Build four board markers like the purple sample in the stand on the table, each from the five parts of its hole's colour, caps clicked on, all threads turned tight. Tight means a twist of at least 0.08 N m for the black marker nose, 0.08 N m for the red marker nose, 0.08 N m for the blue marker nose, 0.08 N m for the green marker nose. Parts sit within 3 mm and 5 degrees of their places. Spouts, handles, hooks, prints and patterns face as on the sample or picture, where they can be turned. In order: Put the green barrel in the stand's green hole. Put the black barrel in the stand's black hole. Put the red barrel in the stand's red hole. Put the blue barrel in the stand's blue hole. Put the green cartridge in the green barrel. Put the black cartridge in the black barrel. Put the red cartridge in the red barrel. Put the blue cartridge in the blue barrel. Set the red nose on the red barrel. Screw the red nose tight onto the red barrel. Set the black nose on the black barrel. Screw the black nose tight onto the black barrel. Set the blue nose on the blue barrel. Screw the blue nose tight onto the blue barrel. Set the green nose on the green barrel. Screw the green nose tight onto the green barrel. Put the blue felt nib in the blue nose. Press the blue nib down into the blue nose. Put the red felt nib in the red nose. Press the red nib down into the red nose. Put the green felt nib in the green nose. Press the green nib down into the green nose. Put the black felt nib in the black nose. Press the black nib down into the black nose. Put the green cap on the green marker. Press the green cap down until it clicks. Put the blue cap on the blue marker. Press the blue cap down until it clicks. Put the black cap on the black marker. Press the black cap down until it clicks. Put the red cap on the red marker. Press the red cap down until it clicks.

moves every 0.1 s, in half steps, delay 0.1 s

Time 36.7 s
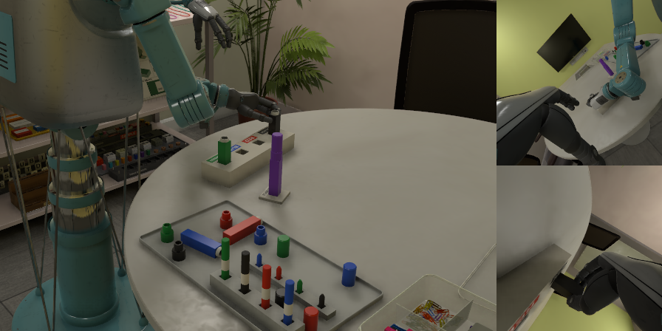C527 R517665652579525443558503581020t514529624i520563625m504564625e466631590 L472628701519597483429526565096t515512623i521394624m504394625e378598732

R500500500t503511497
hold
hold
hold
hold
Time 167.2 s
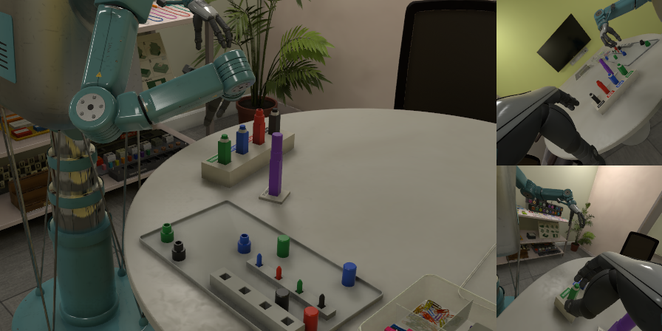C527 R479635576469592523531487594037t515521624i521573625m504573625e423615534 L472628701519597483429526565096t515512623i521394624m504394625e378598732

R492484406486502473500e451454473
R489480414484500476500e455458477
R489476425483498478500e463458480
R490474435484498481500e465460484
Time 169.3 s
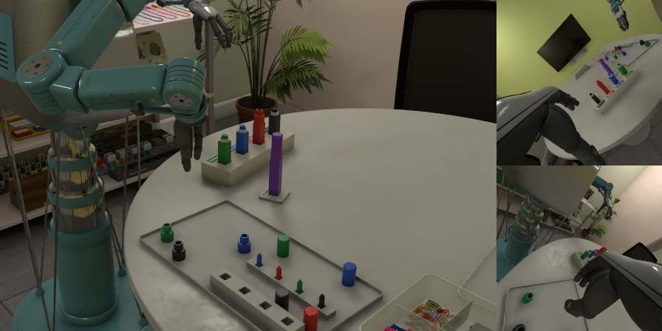C527 R470641525500600501502499600037t515521624i521573625m504573625e410598526 L472628701519597483429526565096t515512623i521394624m504394625e378598732

R481598446497462501500
R487594459498468499500
R492580474498478499500
R496562488497484501500
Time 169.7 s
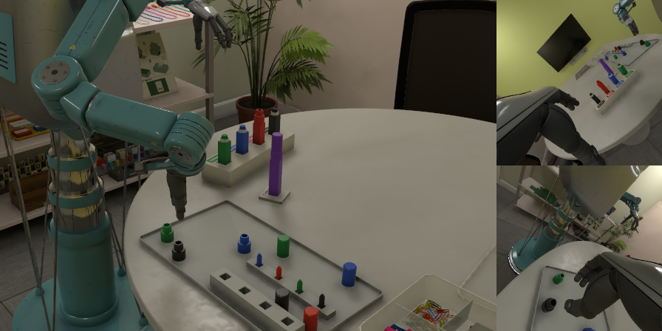C527 R466662515500600501477499597037t515521624i521573625m504573625e417601524 L472628701519597483429526565096t515512623i521394624m504394625e378598732

R498544496497490501500
R501530498
R500516500500498500500
hold
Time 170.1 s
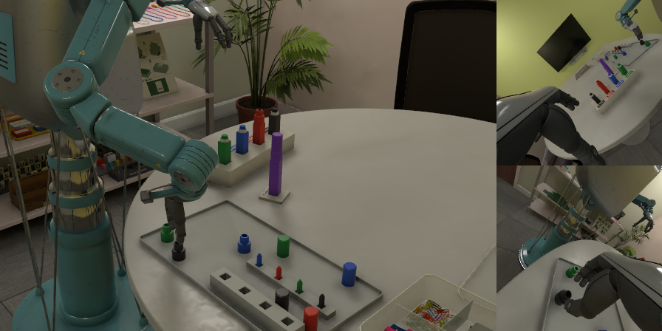C527 R466670514500600500471500596037t515521624i521573625m504573625e420603525 L472628701519597483429526565096t515512623i521394624m504394625e378598732

hold
hold
hold
R501512498
R499526497
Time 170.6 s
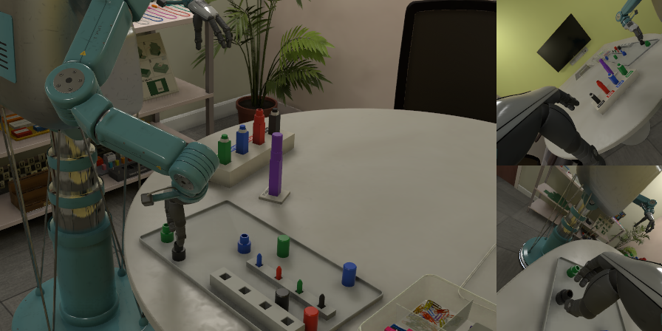C527 R466671514500600500471500596037t515521624i521573625m504573625e420603525 L472628701519597483429526565096t515512623i521394624m504394625e378598732

R500534500
R499536502498500499500
R500532500
R500526500
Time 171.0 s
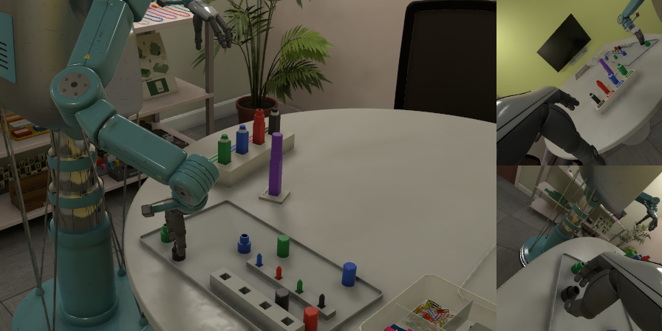C527 R466678514500600500471500596037t515521624i521573625m504573625e422606526 L472628701519597483429526565096t515512623i521394624m504394625e378598732

R502516501
R500506500
hold
hold
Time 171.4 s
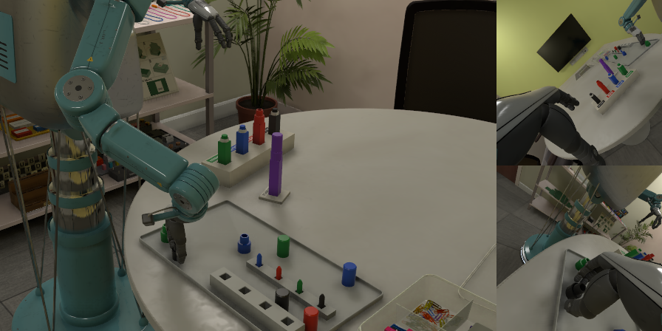C527 R466681514500600500471501596037t515521624i521573625m504573625e423607526 L472628701519597483429526565096t515512623i521394624m504394625e378598732

Rt500504500i500496500m500495500
hold
Rt500504500i500496500m500495500
Rt500503500i500496500m500495500
Rt500503500i500496500m500495500
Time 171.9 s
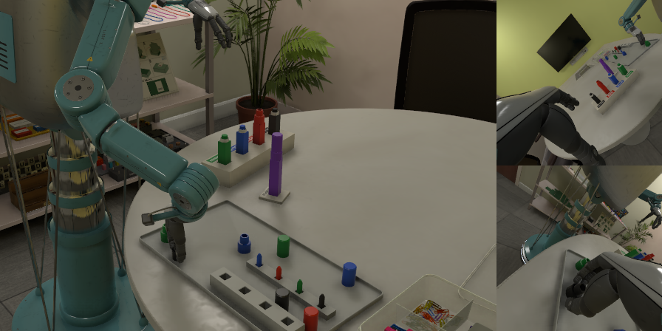C527 R466681514500600500471501596028t515525624i521568625m504567625e423607526 L472628701519597483429526565096t515512623i521394624m504394625e378598732

Rt500503500i500496500m500495500
Rt500499500i500496500m500498500
Ri500495500m500501500
Rt500501500i501500500m500499500
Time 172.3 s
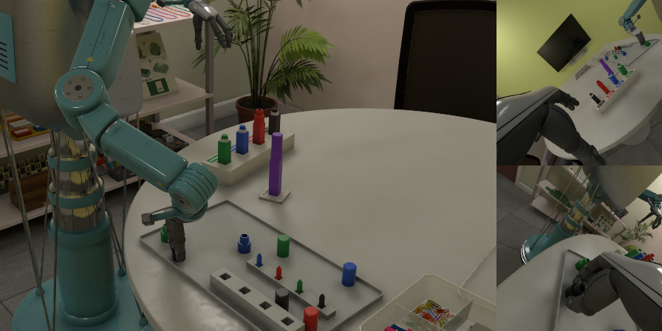C527 R466681514500600500471501596024t515525624i521564625m504563626e423607526 L472628701519597483429526565096t515512623i521394624m504394625e378598732

Rt501508499i500498499m500497499
Rt501512498i500496499m500496499
Rt501509498i499496499m500497499
R500490500i500495499
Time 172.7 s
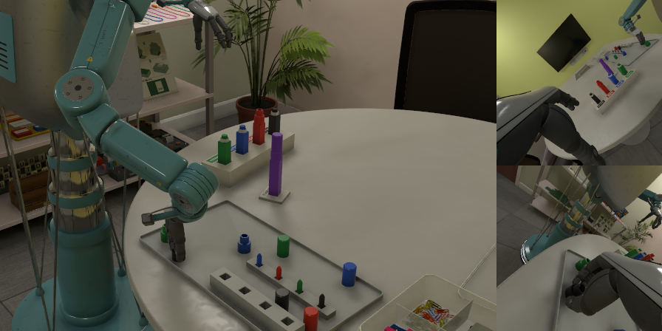C527 R466681514500600500471501596021t515527624i521564625m504563625e423607526 L472628701519597483429526565096t515512623i521394624m504394625e378598732

R502474501t500508498i500495498m500496498
R505450508500496500500
R507426519502488501500i499495498
R514414542502482501500t501510498i499494499
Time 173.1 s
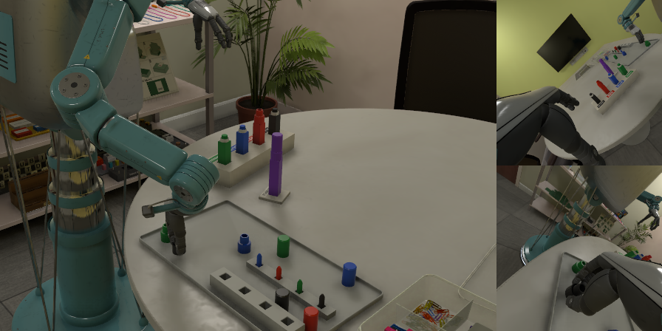C527 R466673515500600499469501595021t515527624i521563625m504563625e420603525 L472628701519597483429526565096t515512623i521394624m504394625e378598732

R527412568500478500500t501511497i499494498
R535418589500474500500t501512497i500493498e507480485
R538430603502470501500m501496499e527478479
R542444612503468502500
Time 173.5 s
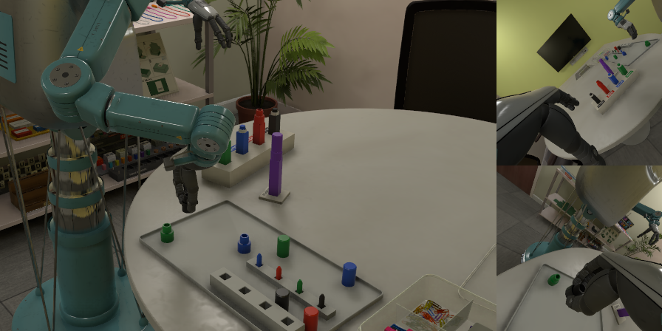C527 R472655530500600499453501588020t515528624i521563625m504563625e420598522 L472628701519597483429526565096t515512623i521394624m504394625e378598732

R546456617502466501500
R548464621502464501500e593488482
R547468622503462502500e612484486
R545474621503462502500e624494503
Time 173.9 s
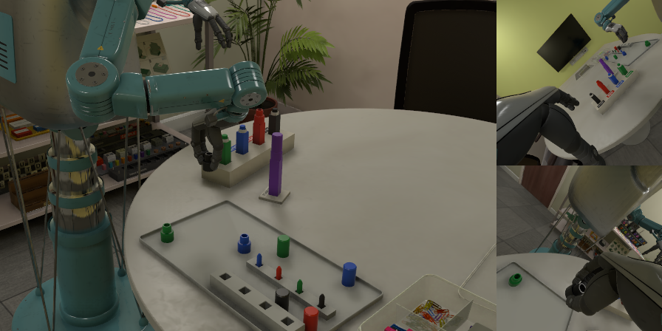C527 R482646555499600499432500573021t515528624i521563625m505563625e439597518 L472628701519597483429526565096t515512623i521394624m504394625e378598732

R549478624503462499500e639490517
R550482625503460499500e654474528
R549486626502460501500
R542490608502466501500
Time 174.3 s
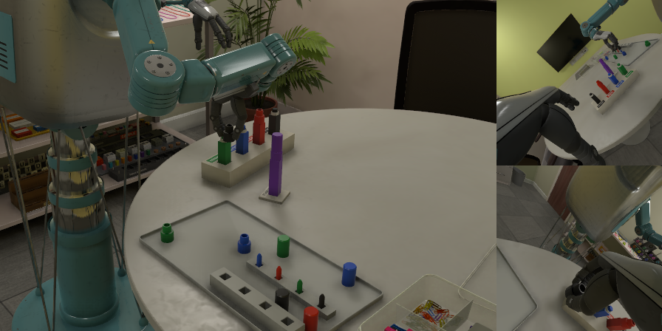C527 R492641581499600499413499550021t515528624i521563625m505563625e471592525 L472628701519597483429526565096t515512623i521394624m504394625e378598732

R530494574503478499500
R522498553503484499500
R520498547503486499500
R522498544503488499500e551466538
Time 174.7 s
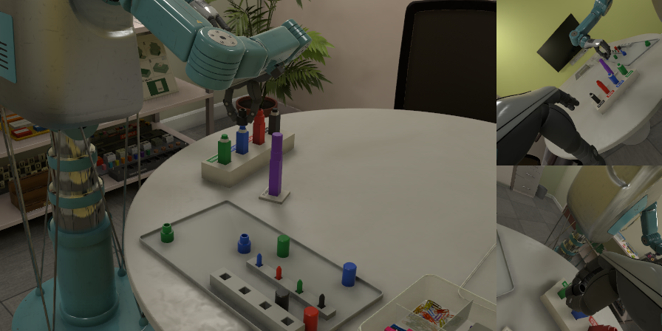C527 R497640597498600499406499534021t515528624i521563625m505563625e489583534 L472628701519597483429526565096t515512623i521394624m504394625e378598732

R522500544503488499500e537506544
R523500554502484501500
R525502567500482500500
R530500574501480498500
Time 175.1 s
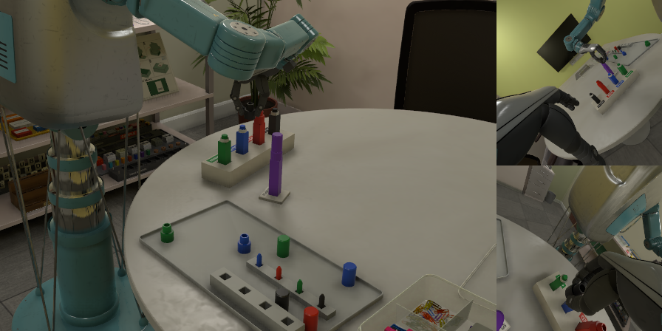C527 R502640607497600500403498524021t515528624i521563625m505563625e495591547 L472628701519597483429526565096t515512623i521394624m504394625e378598732

R534504586500476500500e530552612
R540508607500472500500e541524633
R544512620501472498500e544492642
R546516620501474498500e538470641
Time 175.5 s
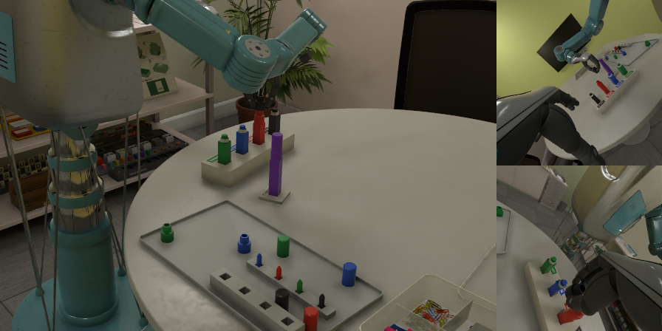C527 R510642627497600499400497505021t515528624i521563625m505563625e503597574 L472628701519597483429526565096t515512623i521394624m504394625e378598732

R541522602501478498500e525466628
R533528581501484498500e510470610
R522532556503490499500e499480579
R512530531504494498500
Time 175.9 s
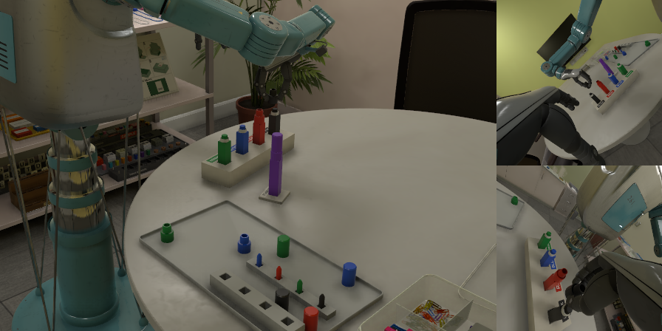C527 R517647647497600499401497490021t515528624i521563625m505563625e506591598 L472628701519597483429526565096t515512623i521394624m504394625e378598732

R505522510501496498500
hold
R502502501
hold
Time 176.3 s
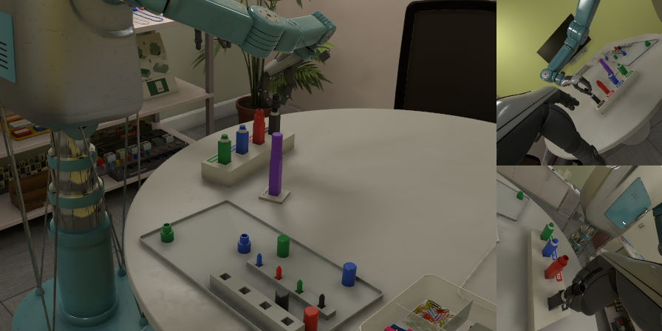C527 R519651650497600499401497488021t515528624i521563625m505563625e506591601 L472628701519597483429526565096t515512623i521394624m504394625e378598732

hold
hold
R498502499502500497500
R497502498506500494500
R497504498
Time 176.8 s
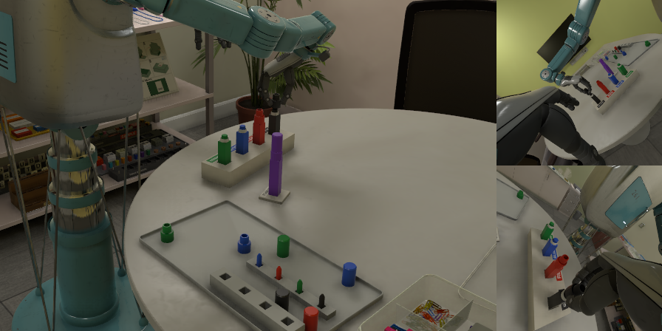C527 R518651650499600500401499488021t515528624i521563625m505563625e506592598 L472628701519597483429526565096t515512623i521394624m504394625e378598732

R498506499
R500508500501500498500
R500508500
R500508500500500500500
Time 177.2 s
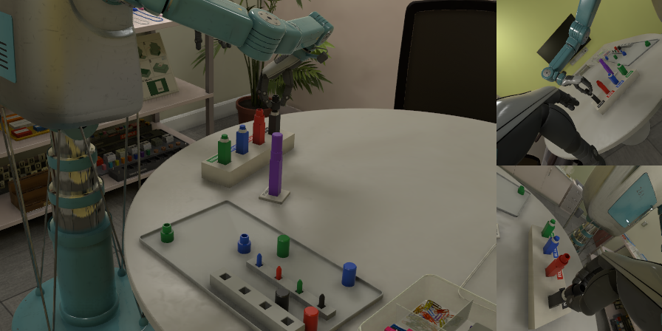C527 R518652650501600502401501488021t515528624i521563625m505563625e506593598 L472628701519597483429526565096t515512623i521394624m504394625e378598732

R500510500
R500512500
R500512500
R500510500
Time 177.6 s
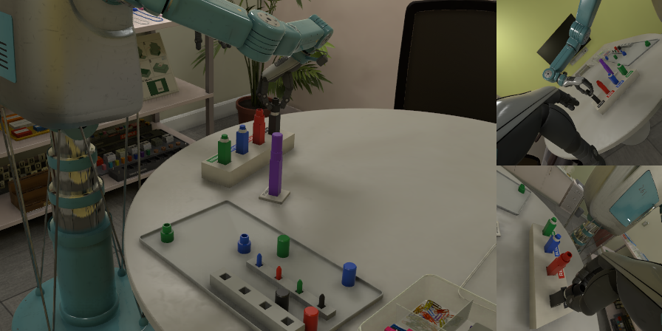C527 R518654650501600502401501488021t515528624i521563625m505563625e505593598 L472628701519597483429526565096t515512623i521394624m504394625e378598732

R500500500
Rt502512497i499493498m500495498
hold
hold
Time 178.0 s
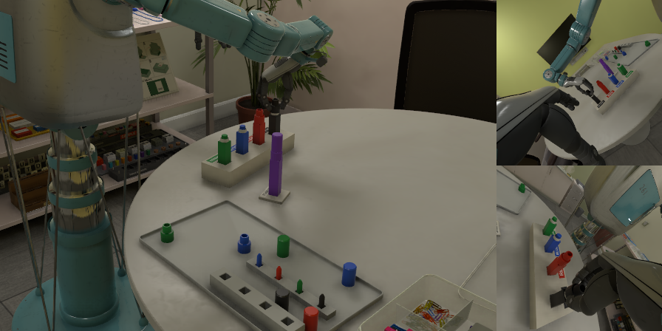C527 R518654650501600502401501488020t516528624i521563625m504563625e505593598 L472628701519597483429526565096t515512623i521394624m504394625e378598732

hold
hold
R500500500500524500500
R500500500500550500500t501513497
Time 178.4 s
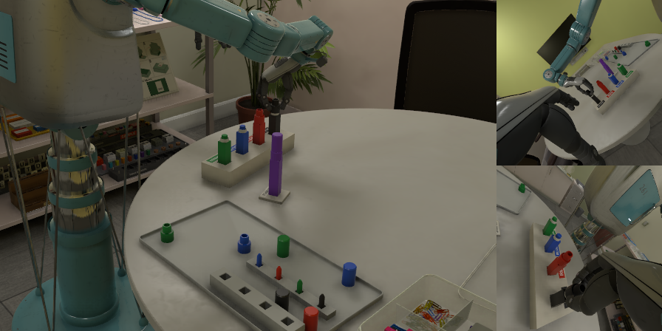C527 R518654650501600502401501490020t516528624i521563625m504563625e505594597 L472628701519597483429526565096t515512623i521394624m504394625e378598732

R500502500500574500500i499492498
R500502500500592500500
R500502500500602500500
R500502500500604500500e492498399
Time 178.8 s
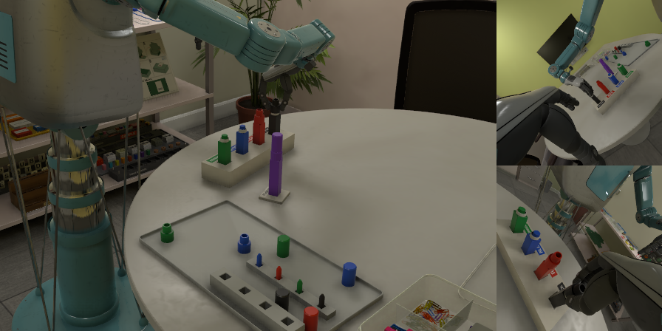C527 R518654650502600500416502554020t516528624i521563625m504563625e505596580 L472628701519597483429526565096t515512623i521394624m504394625e378598732

R502502501503602499500
R502502501503602499500
R500502500502598501500
R499502502502592501500e484496450
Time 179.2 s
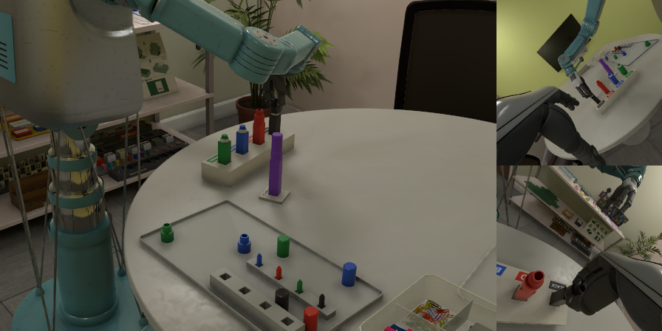C527 R518654650502600499467502594020t516528624i521563625m504563625e502594562 L472628701519597483429526565096t515512623i521394624m504394625e378598732

R499502502500590500500e471528466
R499502502500592500500e459556482
R502502501500596500500
R502502501500600500500
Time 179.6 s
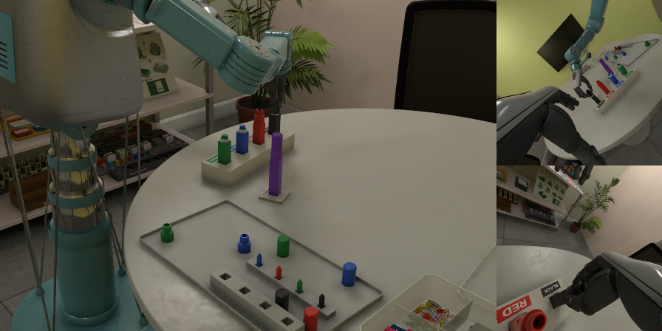C527 R518654650501600498532502595020t516528624i521563625m504563625e495602558 L472628701519597483429526565096t515512623i521394624m504394625e378598732

R502502501501602498500e459572540
R503502499499604497500
R503500499498606499500
R502500501499604502500
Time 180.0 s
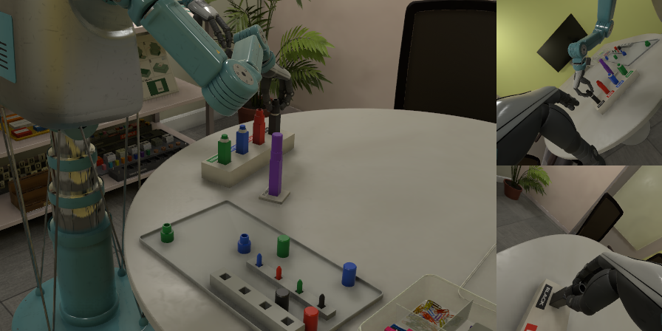C527 R518654650500600498588501547020t516528624i521563625m504563625e487617569 L472628701519597483429526565096t515512623i521394624m504394625e378598732

R500502500499594502500
R500502500498578499500e479524581
R498500499497554498500
R499500502497524501500
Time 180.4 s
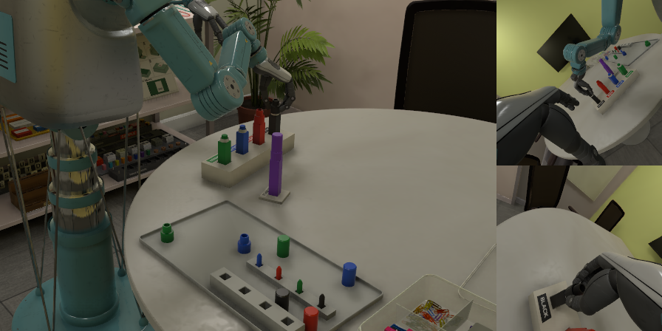C527 R519655650499600499599501486020t516528624i521563625m504563625e482623585 L472628701519597483429526565096t515512623i521394624m504394625e378598732

hold
hold
hold
hold
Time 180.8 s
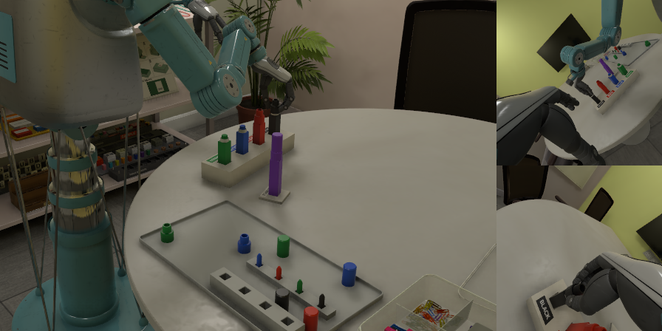C527 R519655650498600498598501480020t516528624i521563625m504563625e482623586 L472628701519597483429526565096t515512623i521394624m504394625e378598732

R500500500500496500500t500507498i500496499m500498499
R500500500500492500500t500499500i500499500m500499500
R498500499500486500500i500501500m500501500
R498500499500476500500t500499500i500502500m500502500
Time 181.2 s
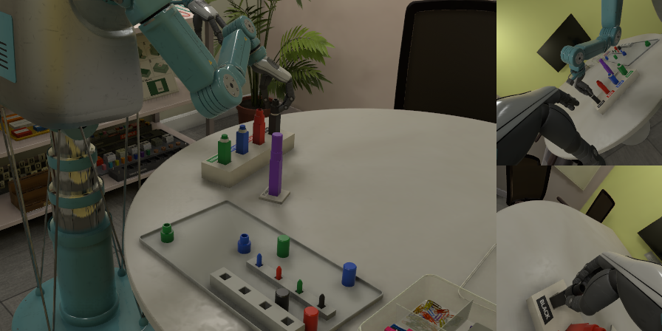C527 R519654650498600498599501484023t515526624i521564625m504563625e482623584 L472628701519597483429526565096t515512623i521394624m504394625e378598732

R500502500500454500500t500499500i500503500m500503500
R500502500500432500500t500498500i500503500m500503500
R498500499500410500500t500494500i500506500m500507500
R498500499500394500500t500495500e541438406
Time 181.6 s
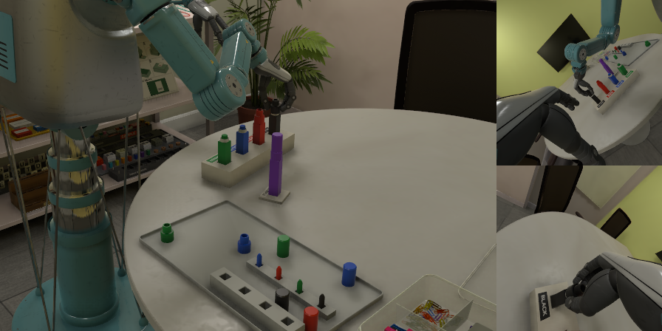C527 R519655650499600497597501523028t516524624i521567625m504567625e486618571 L472628701519597483429526565096t515512623i521394624m504394625e378598732

R498500499502386501500t500498500
R498500499501386503500
R498498499501392503500
R500496500503398502500e547420484
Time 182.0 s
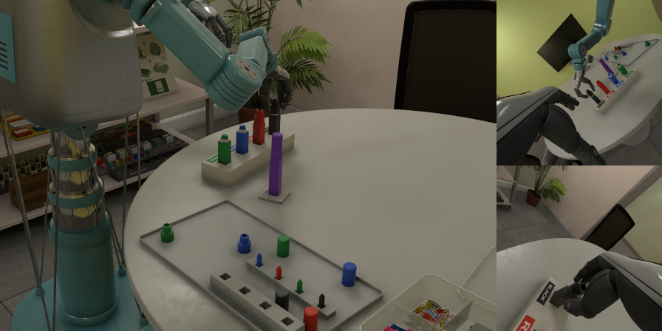C527 R518655650501600497549502587036t515521624i521572625m504572625e495603558 L472628701519597483429526565096t515512623i521394624m504394625e378598732

R503498499503406502500e548426506
R507498497502412501500
R505498499502414501500
R502498501501406503500
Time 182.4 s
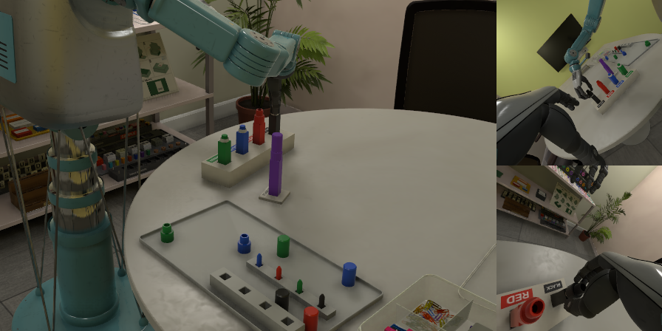C527 R518655650502600499483502599036t516521624i521572625m504572625e502594562 L472628701519597483429526565096t515512623i521394624m504394625e378598732

R500500500499396502500
R499500502500388500500
R500500500500384500500
R500500500499384502500e511484619
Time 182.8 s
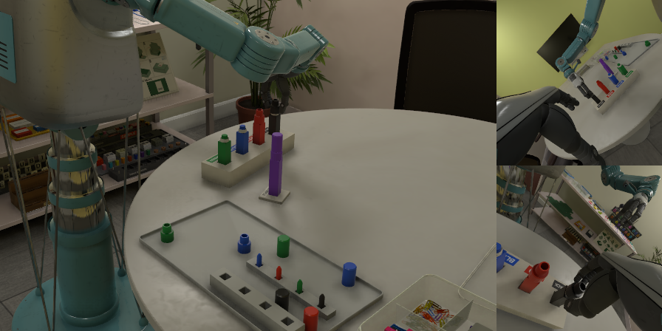C527 R518655650501600501413501550036t516521624i521572625m504572625e505596581 L472628701519597483429526565096t515512623i521394624m504394625e378598732

R500500500497384501500
R502498501498384499500
R502500501498382499500
R502500501497382498500e491470579
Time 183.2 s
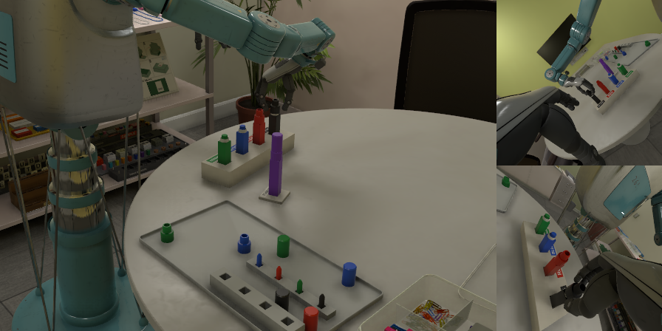C527 R518655650499600502402500478036t516521624i521572625m504572625e504592604 L472628701519597483429526565096t515512623i521394624m504394625e378598732

R502500501498384496500e499460556
R504498500499402497500e504460535
R503500499498424499500e505468519
R501502498498456499500
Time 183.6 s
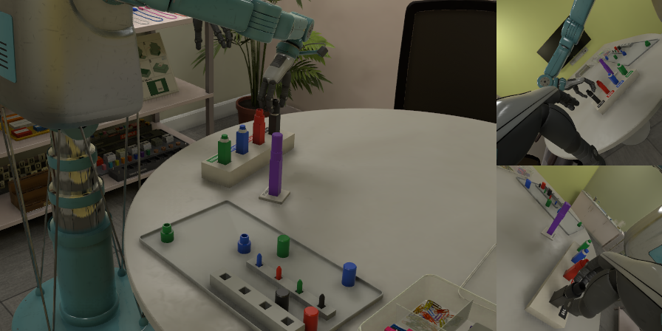C527 R519654650500600500450500413036t516521624i521572625m504572625e505584612 L472628701519597483429526565096t515512623i521394624m504394625e378598732

R500500500500482500500
hold
R500500500
Rt500503500i500498500m500498500
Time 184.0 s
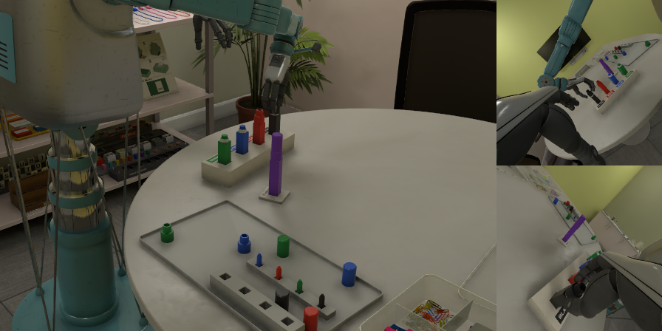C527 R519654650500600500458500409036t516521624i521572625m504572625e505584612 L472628701519597483429526565096t515512623i521394624m504394625e378598732

R500502500500504500500t500506500i500495500m500495500
R500500500500508500500i500495500m500495500
R500500500500520500500t499505500i500495500m500495500
R500500500500532500500t499504500i500495500m500495500
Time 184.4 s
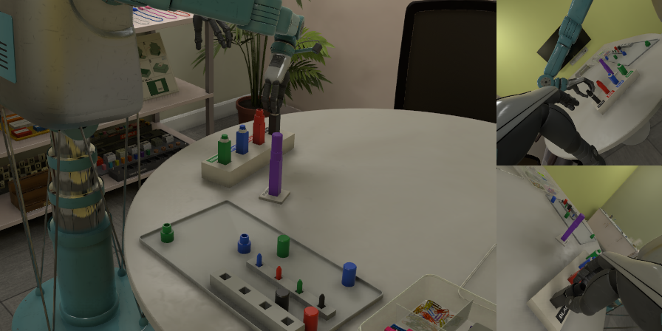C527 R519655650500600500451500413025t515527624i521567626m504567625e505584612 L472628701519597483429526565096t515512623i521394624m504394625e378598732

R500500500500554500500t500501500i500499500m500495500
R498500499500576500500t501502499i500498499m500499499
R498502499500594500500t501508498i500495499m500499499e509506466
R499502497500604500500t501512497i500493498m500499499
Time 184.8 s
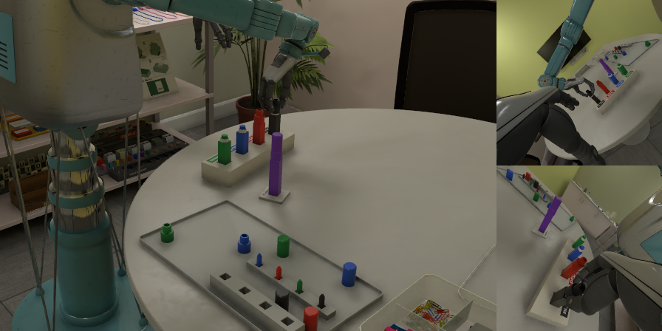C527 R518655650500600500414500449022t515527624i521565625m504565625e506586608 L472628701519597483429526565096t515512623i521394624m504394625e378598732

R501500498500610500500m500497499
R500500500500612500500t502512497i499492498
R500500500500612500500t503513497i499491498m500496499e512502392
R498500499500612500500i499491497
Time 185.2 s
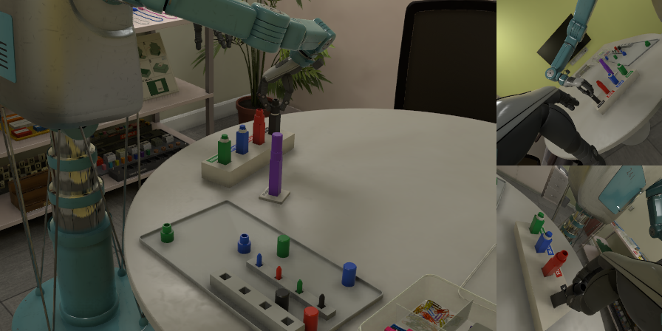C527 R519655650501600499404501528021t514529624i521565626m504565625e509587589 L472628701519597483429526565096t515512623i521394624m504394625e378598732

R498500499502612501500
R497500501502610501500e494484395
R499500502500600500500
R499500502501588498500
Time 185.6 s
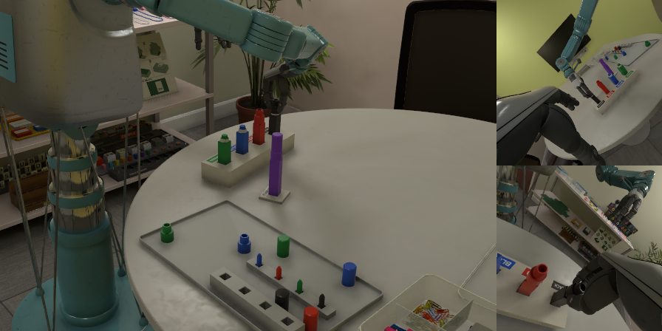C527 R519655650500600499453501588020t515529624i521564625m504564625e508584568 L472628701519597483429526565096t515512623i521394624m504394625e378598732

R497500501501582498500
R497500501502576501500
R497500501502570501500
R497500501502568501500
